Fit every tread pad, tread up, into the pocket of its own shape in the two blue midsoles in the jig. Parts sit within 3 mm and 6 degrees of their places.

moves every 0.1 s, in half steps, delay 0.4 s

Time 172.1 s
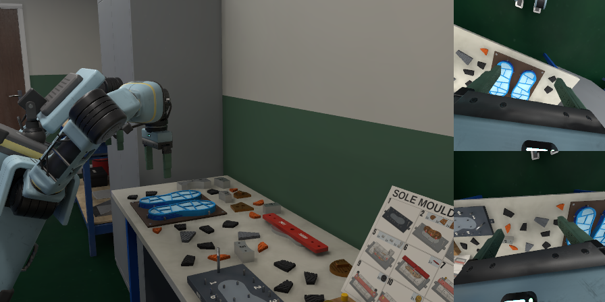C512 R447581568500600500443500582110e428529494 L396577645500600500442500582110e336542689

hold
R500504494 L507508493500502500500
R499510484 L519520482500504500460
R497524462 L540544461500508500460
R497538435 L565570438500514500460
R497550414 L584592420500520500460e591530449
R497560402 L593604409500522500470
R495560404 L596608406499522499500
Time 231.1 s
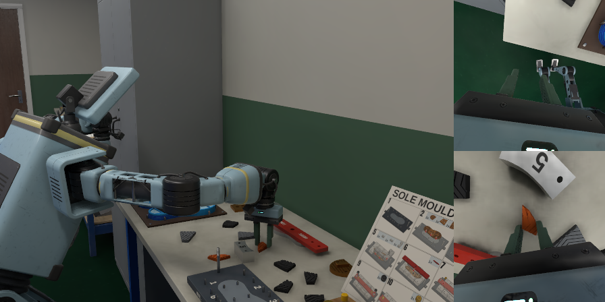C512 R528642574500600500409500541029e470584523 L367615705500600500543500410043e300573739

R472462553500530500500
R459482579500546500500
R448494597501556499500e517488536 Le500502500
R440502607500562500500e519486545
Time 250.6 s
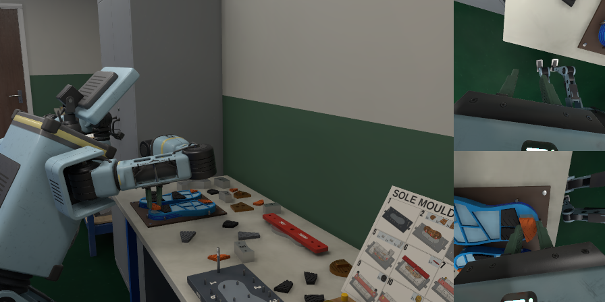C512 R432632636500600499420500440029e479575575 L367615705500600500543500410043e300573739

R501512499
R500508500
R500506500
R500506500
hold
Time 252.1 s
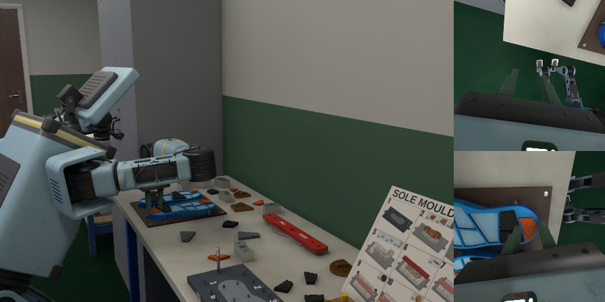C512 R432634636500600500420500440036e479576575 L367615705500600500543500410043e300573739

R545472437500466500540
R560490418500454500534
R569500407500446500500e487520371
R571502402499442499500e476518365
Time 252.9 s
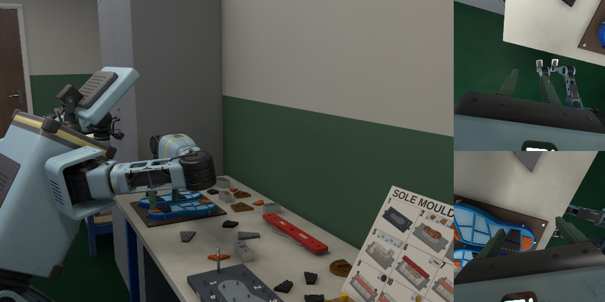C512 R446624618500600500447500415102e478576548 L367615705500600500543500410043e299573739

R527542461499478499500
R512534484499490499500
R504520496499496499500
hold
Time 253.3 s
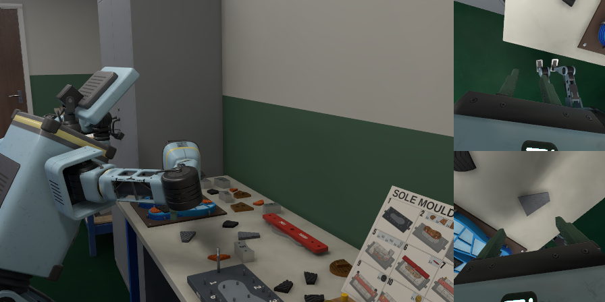C512 R460626598500600500485500401102e469581522 L367615705500600500543500410043e299573739

hold
hold
R500506500500500500482
R500514500
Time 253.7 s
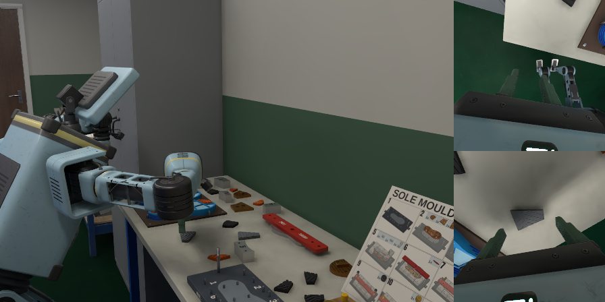C512 R464633593501600499496499400102e466584516 L367615705500600500543500410043e299573739

R500522500
R500528500
R500528500
R500524500
R500518500
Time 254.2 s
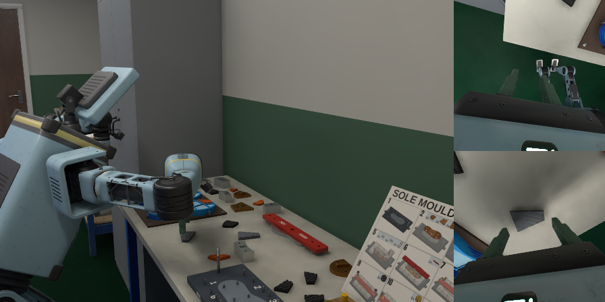C512 R464635593501600499496499400084e466584516 L367615705500600500543500410043e300573739

R500512500
hold
hold
R500500500500500500483
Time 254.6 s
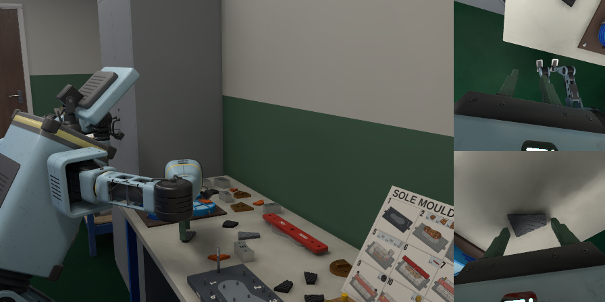C512 R464641593501600499496499400084e466585516 L367615705500600500543500410043e300573739

hold
hold
hold
hold
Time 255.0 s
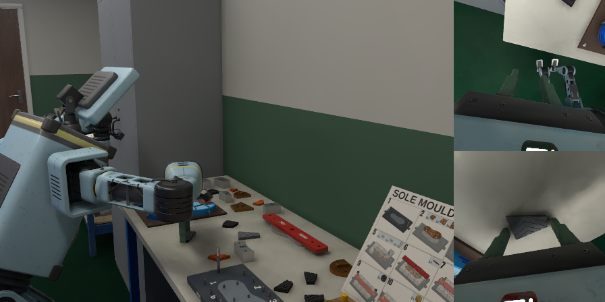C512 R464642593501600499495499400084e466586516 L367615705500600500543500410043e300573739

R500500500500500500495
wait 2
R499480501
R498456507
R492430529500496500500
R484414556500492500500e536466560 Le500502500
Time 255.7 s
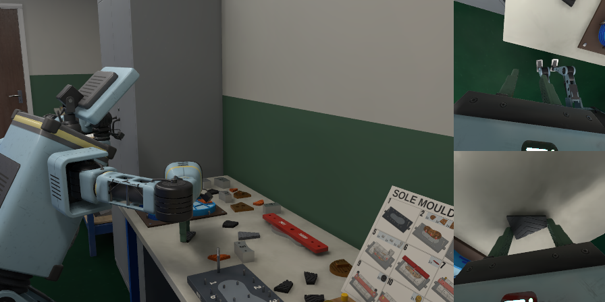C512 R464642593501600499496499400070e466586516 L367615705500600500543500410043e300573739

R474418584500488500500
R466438608500484503500
R461466620500482503500
R459490624501482501500e530476639
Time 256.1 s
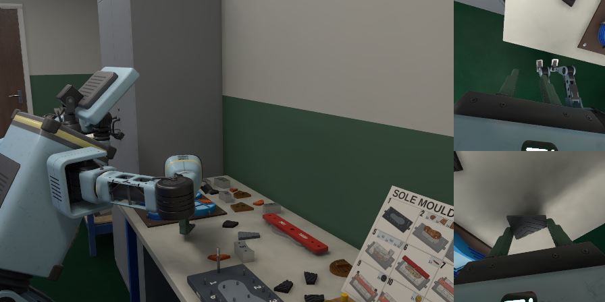C512 R462631597501600500498500400070e470582523 L367615705500600500543500410043e300573739

R458500626503482500500
R459502624501480499500
R459504624501480501500
R461502626501482501500e479492631
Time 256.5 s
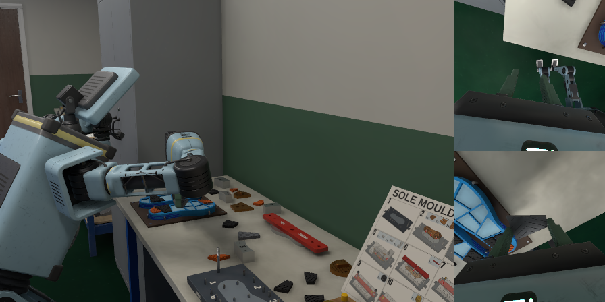C512 R456620617501600499508499400070e478576544 L367615705500600500543500410043e300573739

R461504626503482500500e471492622
R461508620503482500500e463500616
R467530603503484500500e462512598
R475552582501486499500
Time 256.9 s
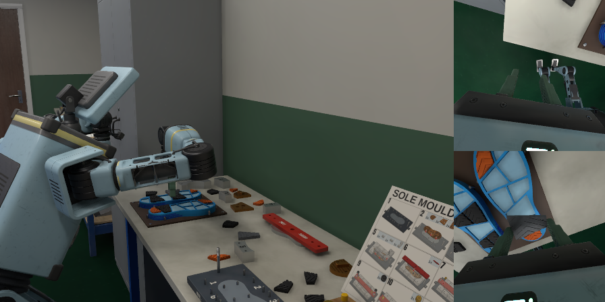C512 R446620647500600499524499403070e477573582 L367615705500600500543500410043e300573739

R487554550
R495544524503496500500
R501524507
R503508500500500500500
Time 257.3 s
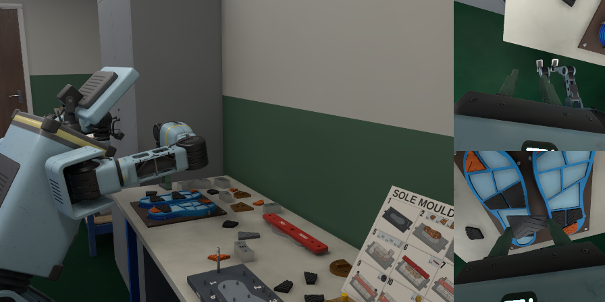C512 R437624671500600499536499407070e469575604 L367615705500600500543500410043e300573739

hold
R500500500
hold
R501504499
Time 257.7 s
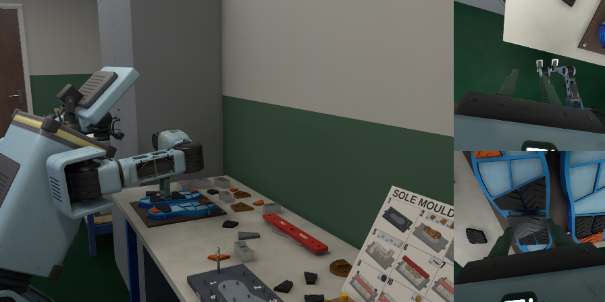C512 R436631676500600500539500408070e468578606 L367615705500600500543500410043e300573739

R503510500
R503512500
R500508500
R500506500
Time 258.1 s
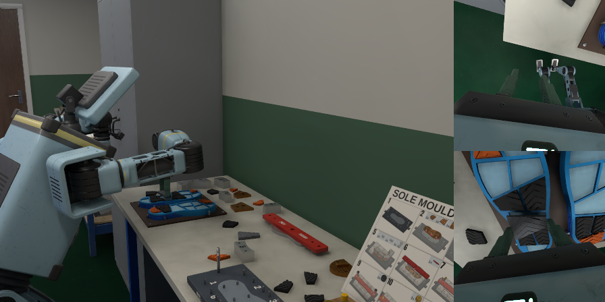C512 R436631676500600500538499408070e468578606 L367615705500600500543500410043e300573739

R500506500
hold
R500504500
R500504500
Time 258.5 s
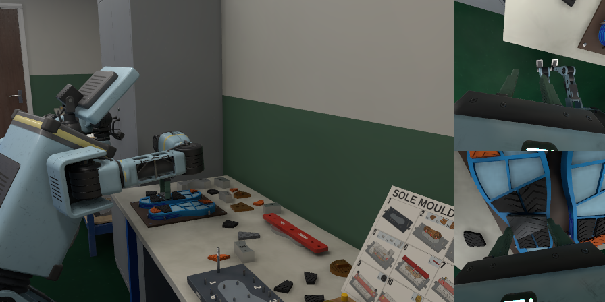C512 R436633676500600500538499408070e468580606 L367615705500600500543500410043e300573739

R500504500500500500510
R500502500500500500507
hold
hold
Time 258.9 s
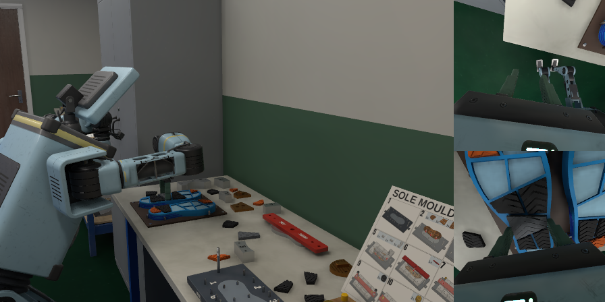C512 R436635676500600500538499408070e468580606 L367615705500600500543500410043e300573739

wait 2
R500484500
R500466500
R500458500
R500462500
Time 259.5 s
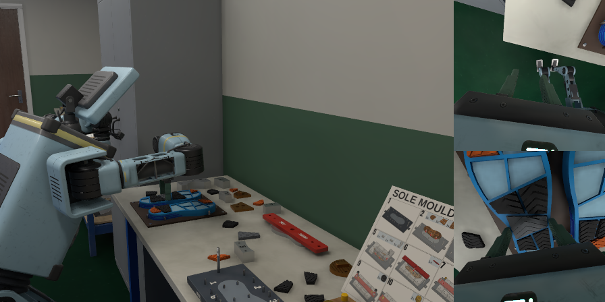C512 R436635676500600500538499408077e468580606 L367615705500600500543500410043e300573739

R500476500
hold
hold
hold
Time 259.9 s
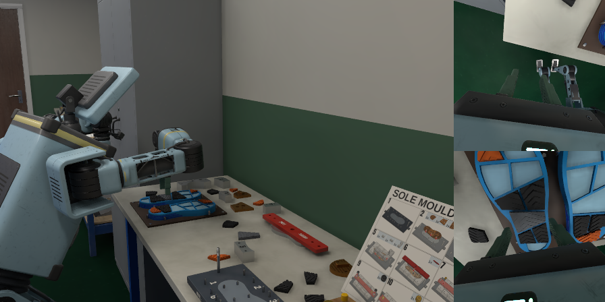C512 R436627676500600500538499408077e468577606 L367615705500600500543500410043e300573739

B502499505
B510498518
B520497535
B529495551
B534494560
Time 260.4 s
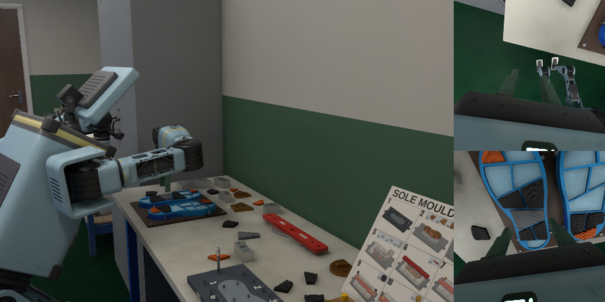C512 R436626676500600500538499408077e467576606 L367615705500600500543500410043e300573739

B536495561
B532495556
B525496545
B515498528
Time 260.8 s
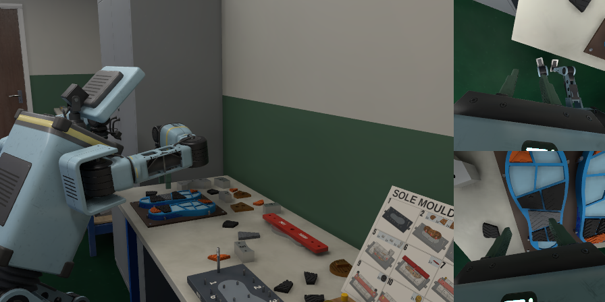C512 R435626689500600500547499412077e473576622 L363615711500600500551500414043e293573738

B506499510
hold
R500498497
hold
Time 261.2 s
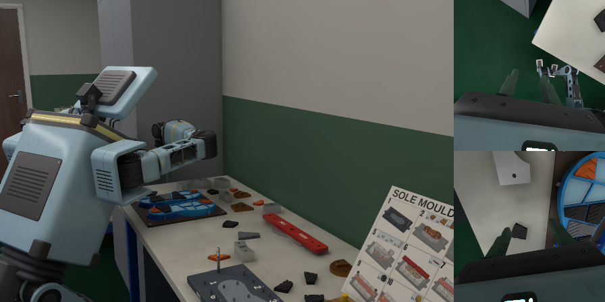C512 R429626713500600499562499422077e478576655 L356615722500600500566500425043e280573736

hold
R492502500500508500500
R480504496500518500500
R462506494500534500500
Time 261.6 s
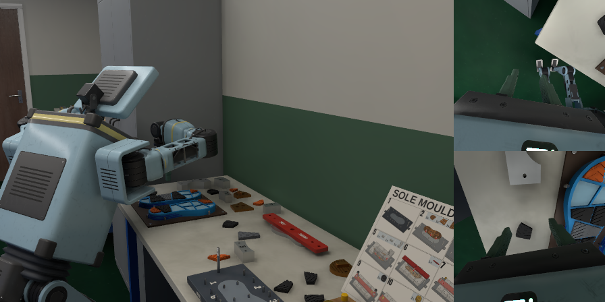C512 R429626713500600500563499422077e479576655 L355615722500600500566500425043e280573736

R449510492500546500500
R447516492500548500500
R454522494500544500500e477498519
R472526496499528499500e482502513
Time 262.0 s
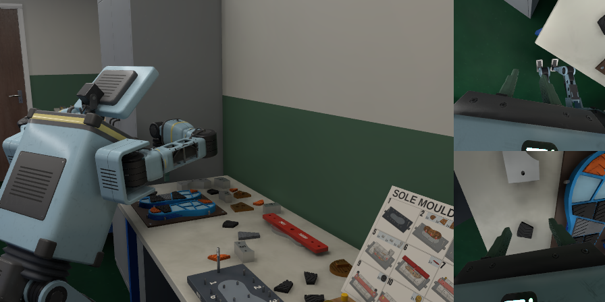C512 R426627713500600500555500416077e477577657 L355615722500600500566500425043e280573736

R486524497500512500500
R496516498500504500500
R500508500500502500500
R499500501
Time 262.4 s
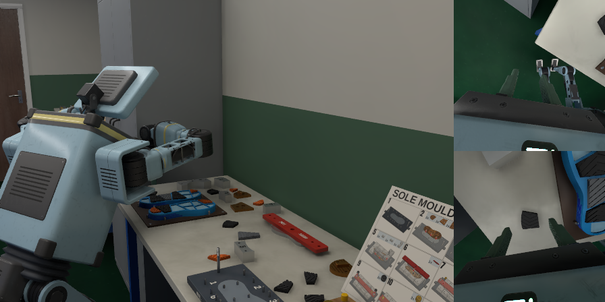C512 R417630712501600500526500404077e473577660 L355615722500600500566500425043e280573736

hold
hold
hold
R503506500500500500483
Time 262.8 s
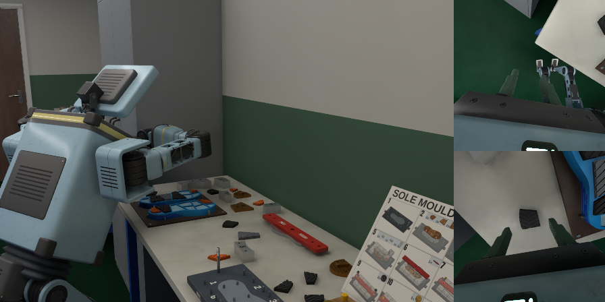C512 R415634711501600500520499402077e472578661 L355615722500600500566500425043e280572736

R503514500
R503524500
R503528500
R503528500
R501524499
R501518499
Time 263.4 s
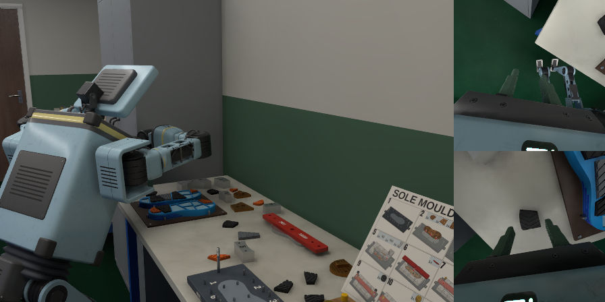C512 R415635712501600500520500402060e472579661 L355615722500600500566500425043e280572735

R500510500
hold
hold
R500500500500500500482
